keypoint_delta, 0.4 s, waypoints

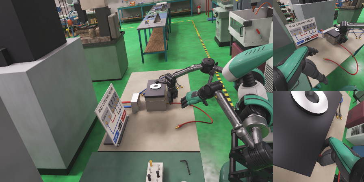R 143 826 1366, -9 94 -33, 23 34 91, 10, tips 15 34 124, 24 59 126, 6 59 125, -10 43 56, -22 42 51. L 235 617 982, 21 86 46, 91 0 -42, 96, tips 15 12 123, 21 -106 124, 4 -106 125, -13 -107 122, -28 -104 102. Base. Camera 880, -7 45 89, 99 14 0

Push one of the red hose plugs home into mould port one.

R490501502501503508497496490t504525490i497485494m499489495r500500500l500500500 B500500500
